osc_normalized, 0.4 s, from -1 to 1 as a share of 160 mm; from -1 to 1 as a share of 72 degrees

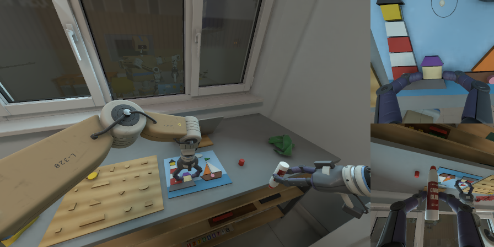R 443 -219 192, 51 48 -71, -68 73 0, 19, tips 0 -18 146, 0 18 146. L 472 100 11, 0 1 -100, 46 -89 -1, 36, tips 0 27 130, 0 -26 131. Base. Head 14 31. Camera 118 20 544, 82 21 -52, 25 -97 0

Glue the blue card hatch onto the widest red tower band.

[0.000, 0.000, 0.000, 0.000, 0.000, 0.000, 0.94, 0.000, 0.000, 0.000, 0.000, 0.000, 0.000, 0.000, 0.009, 0.072, 0.001, 0.001, 0.014, 0.38, 0.000, 0.000, 0.000, 0.000, 0.000, 0.000, 0.000, 0.000, 0.000, 0.000, 0.000]
